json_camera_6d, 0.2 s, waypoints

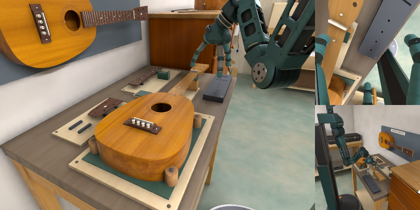R 222 -152 711, 1 87 49, 87 23 -44, 148, tips 0 -85 153, 73 42 152, -73 42 153. Base. Camera 343, -2 -87 -50
{"arm": {"position": [0.222, -0.152, 0.711], "rotation": [0.499, -0.431, 0.752, 0.867, 0.234, -0.441], "gripper": 0.148, "thumb": [0.000, -0.085, 0.153], "index": [0.073, 0.042, 0.152], "middle": [-0.073, 0.042, 0.153]}, "base": [0.000, 0.000, 0.000]}

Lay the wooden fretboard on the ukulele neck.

{"arm": {"position": [0.212, -0.155, 0.717], "rotation": [0.499, -0.431, 0.752, 0.867, 0.234, -0.441], "gripper": 0.142, "thumb": [0.000, -0.076, 0.153], "index": [0.066, 0.038, 0.152], "middle": [-0.066, 0.039, 0.153]}, "base": [0.000, 0.000, 0.000]}
